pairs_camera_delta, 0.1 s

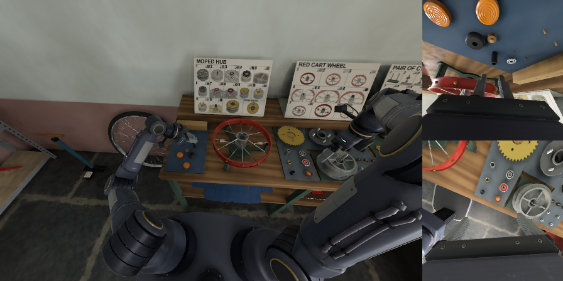R 457 46 550, 0 62 79, 90 -33 26, 110. L -92 -9 772, 61 23 76, -43 -71 56, 27. Base. Head 5 52. Camera 679, 0 -62 -79

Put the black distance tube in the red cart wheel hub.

R: position x=+0 y=+0 z=+0 | L: position x=-1 y=+9 z=+13 rotation rx=+0.0 ry=+0.0 rz=+0.0 | base forward=+0 left=+0 turn_left=+0.0
